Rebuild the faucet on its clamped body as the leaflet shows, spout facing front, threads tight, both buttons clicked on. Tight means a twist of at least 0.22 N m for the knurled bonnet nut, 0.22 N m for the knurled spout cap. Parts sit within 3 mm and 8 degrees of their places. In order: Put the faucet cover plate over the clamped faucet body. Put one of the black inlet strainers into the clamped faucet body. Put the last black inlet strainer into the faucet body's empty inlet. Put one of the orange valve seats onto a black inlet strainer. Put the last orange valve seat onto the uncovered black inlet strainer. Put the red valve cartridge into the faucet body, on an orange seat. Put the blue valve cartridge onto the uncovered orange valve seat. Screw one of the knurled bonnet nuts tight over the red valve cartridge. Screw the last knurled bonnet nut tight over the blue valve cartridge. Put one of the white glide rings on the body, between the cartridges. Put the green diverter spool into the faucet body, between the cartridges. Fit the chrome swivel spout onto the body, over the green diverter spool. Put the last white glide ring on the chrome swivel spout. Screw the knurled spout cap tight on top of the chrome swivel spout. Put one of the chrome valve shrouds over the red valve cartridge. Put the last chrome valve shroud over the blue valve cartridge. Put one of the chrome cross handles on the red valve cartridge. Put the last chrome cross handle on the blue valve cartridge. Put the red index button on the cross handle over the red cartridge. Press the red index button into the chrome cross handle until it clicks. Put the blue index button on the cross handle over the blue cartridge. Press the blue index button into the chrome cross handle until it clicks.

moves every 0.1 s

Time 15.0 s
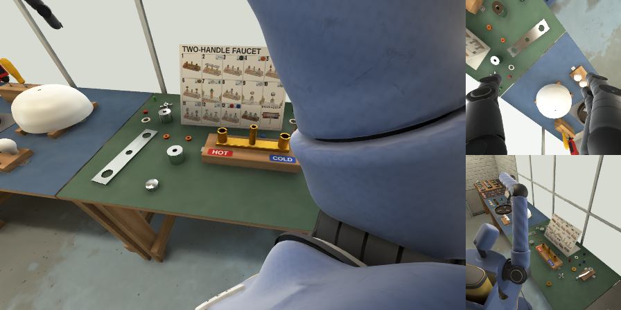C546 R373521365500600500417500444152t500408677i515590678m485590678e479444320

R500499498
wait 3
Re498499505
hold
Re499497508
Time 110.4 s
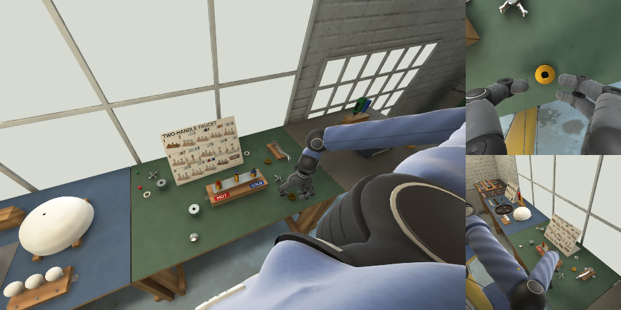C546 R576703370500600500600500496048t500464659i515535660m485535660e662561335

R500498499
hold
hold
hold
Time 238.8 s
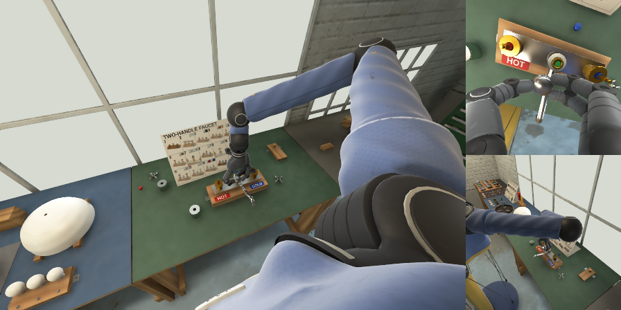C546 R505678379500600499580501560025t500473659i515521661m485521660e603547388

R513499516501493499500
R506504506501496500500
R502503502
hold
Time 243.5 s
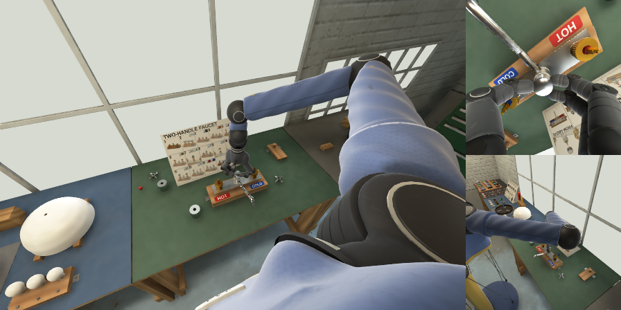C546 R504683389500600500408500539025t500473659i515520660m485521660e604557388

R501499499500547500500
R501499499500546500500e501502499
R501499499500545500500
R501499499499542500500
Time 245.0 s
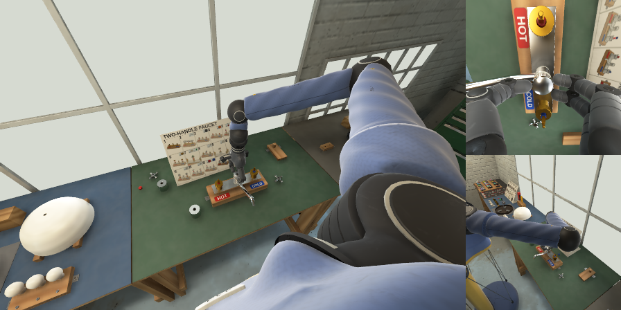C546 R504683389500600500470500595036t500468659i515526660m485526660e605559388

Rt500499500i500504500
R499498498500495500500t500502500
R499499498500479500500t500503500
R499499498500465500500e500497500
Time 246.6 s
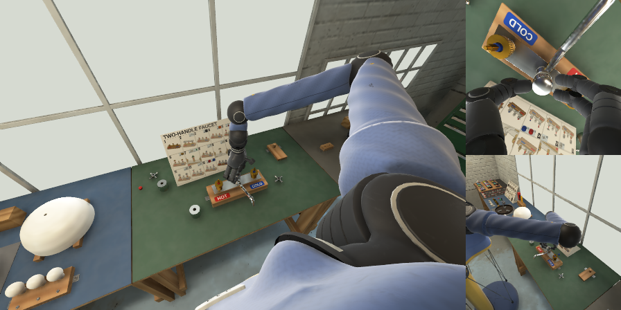C546 R504683388499600500453500412037t500469659i515529660m485529660e603555388

R501498498500454499500e500495500
R500499498501453500500
R499499498501453500500
R500499499501453500500e499498500
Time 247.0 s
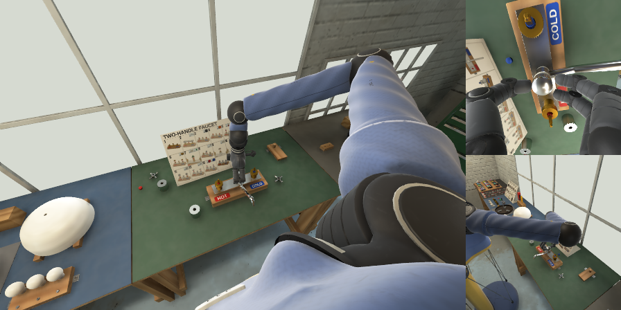C546 R504683388500600500522500402037t500469659i515529660m485529660e603554389

R500498499500453500500
R500498499500453500500
R500499498501453500500e499498500
R500499498501454500500
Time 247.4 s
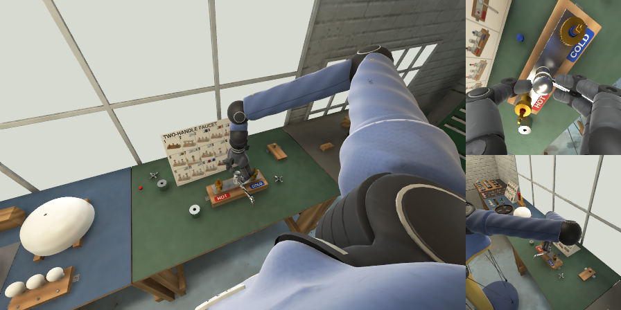C546 R504683388500600500581500441037t500469659i515529660m485529660e602552389

R500498499500454500500e500495500
R500498499500453500500
R499498499501453500500
R500499498501454500500e499497500
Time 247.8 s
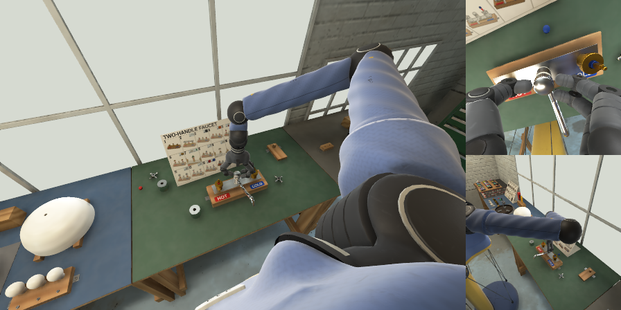C546 R504683388500600500600500508037t500469659i515529660m485529660e602550389

R500499499500454500500
R500498499500455500500
R500498499500460500500
R500498499500475500500e499497500
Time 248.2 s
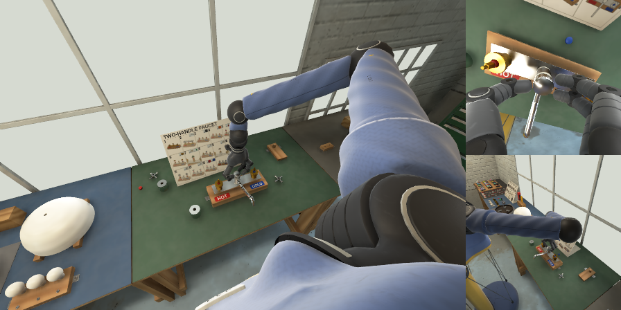C546 R504683388500600499576501565037t500469659i515529660m485529660e601549389

hold
hold
R500499498501500500500
hold
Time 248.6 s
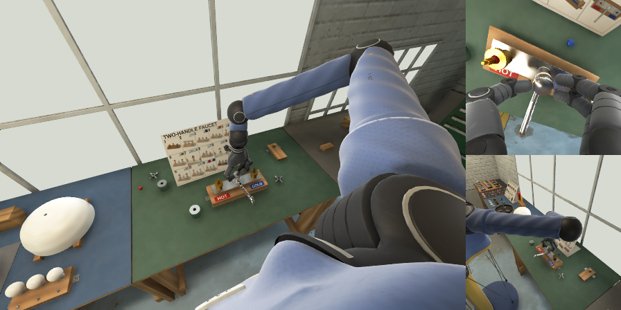C546 R504683388500600500573500568037t500469659i515529660m485529660e600548390

hold
Rt500503500i500497500m500496500
Rt500505500i500495500m500495500
Ri500495500m500495500
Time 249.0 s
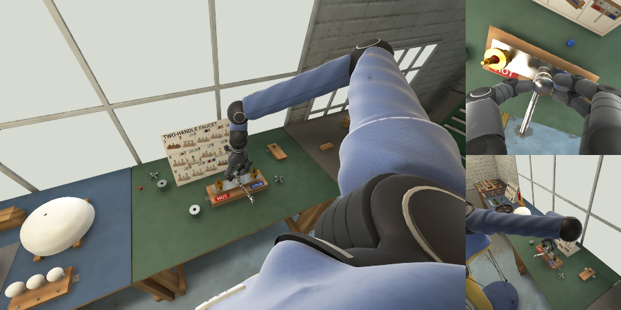C546 R504683388500600500574500568031t500472659i515526660m485525660e600548390

Rt500499500i500495500m500495500
Ri500495500m500495500
Ri500499500m500495500
Rt500502499i500499499m500499499
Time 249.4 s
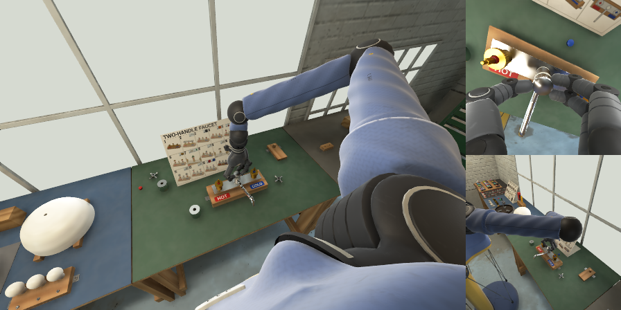C546 R504683389500600500574500568029t500471659i515522660m485521661e601548390

Rt500507497i500497498m500498498
R499498498500502500500t500508497i500496498m500497498
R499498498500516500500i500496498m500496498
R500498499500532500500t500507498i500494498m500494498
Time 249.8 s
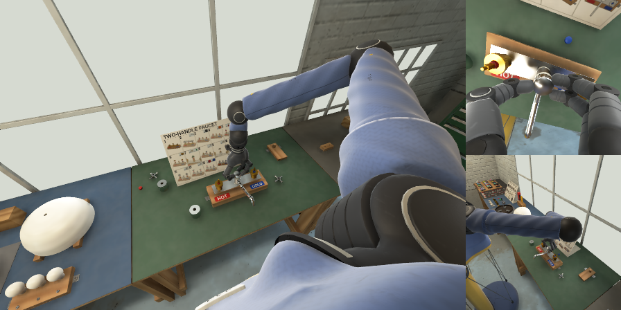C546 R504683388500600500584500554026t500473658i515522660m485522660e601548389

R500498498500541500500t500507497m500493497
R500498498500545500500t500508496i500493497m500493497e502503499
R500499498500547500500t500509496i500492497m500492497
R500499498500547500500
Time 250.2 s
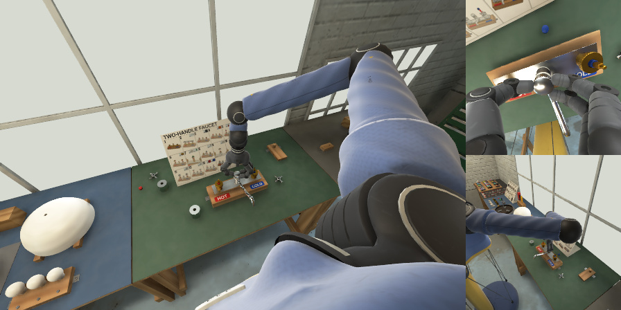C546 R504683388500600500599500489026t500473658i515522660m485521660e601550389

R500499498500547500500e505505498
R500499498500547500500
R500499498500547500500
R500499498500547501500
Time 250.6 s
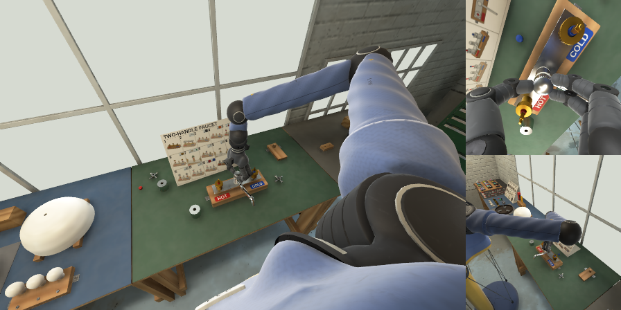C546 R504683388500600500567500426026t500473659i515522660m485521660e602552389

R500499498500547501500
R500499498500547500500
R500499498500547500500
R499499498500547500500
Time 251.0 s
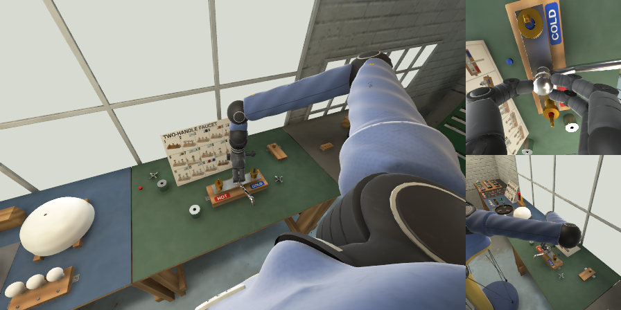C546 R504683388500600500502500400026t500473659i515521660m485521660e604555388

R500499498500547500500e499496501
R500499498500547500500
R499499498500547500500
R500499498500547500500e504503499
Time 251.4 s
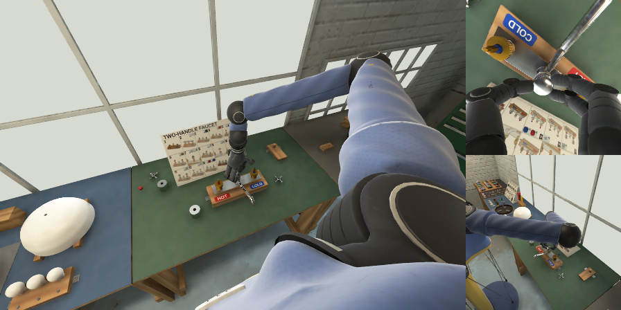C546 R504683388500600500436500423026t500473659i515521660m485521661e603556388

R500499498500547500500
R499499498500547500500
R499499498500547500500e503504499
R500499498500547500500
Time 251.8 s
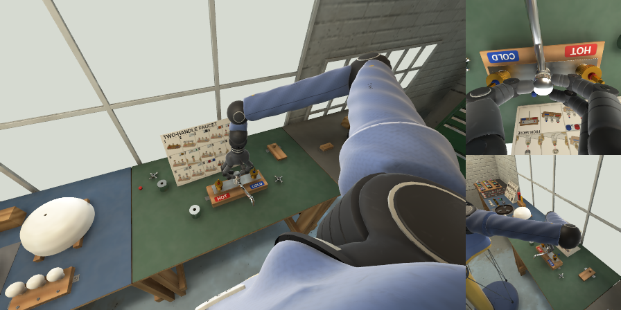C546 R504683388500600500401500485026t500473659i515521660m485521661e603557388

R499499498500547500500
R499499498500547500500e502503499
R499499498500547500500
R499499498500547500500
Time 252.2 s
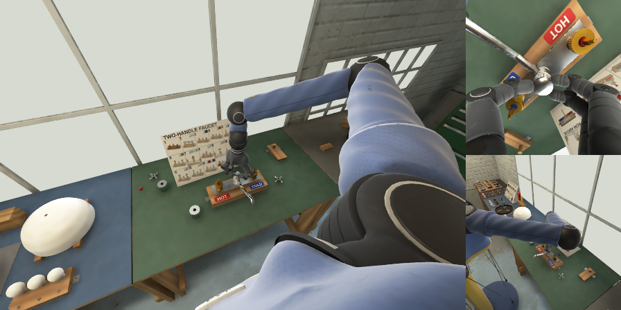C546 R504684389500600500416500554026t500473658i515521660m485521661e604559388

R499499498500546500500e502504499
R499499498500544500500
R499499498500543500500
R499499498500531500500e502502499
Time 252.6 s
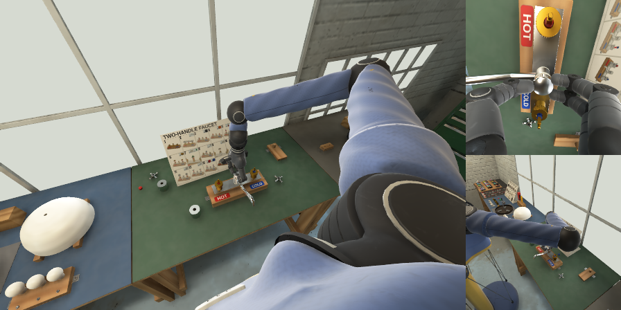C546 R504683389500600500465500594026t500473658i515521660m485521661e604560388

R499499498500513500500
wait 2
Rt500506498i500494497m500494497
Rt500502499i500498499m500498499
Rt500499500i500501500m500501500
Rt500498500i500502500m500502500
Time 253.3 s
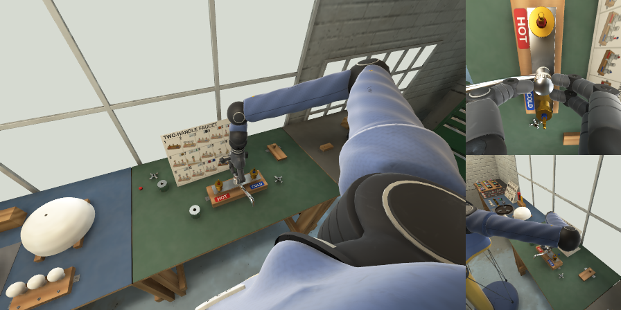C546 R504684389500600500471500596028t500472659i515522660m485522661e604560388

Rt500497500i500504500m500504500
Rt500495500i500506500m500506500
Rm500507500
Rt500499500m500504500
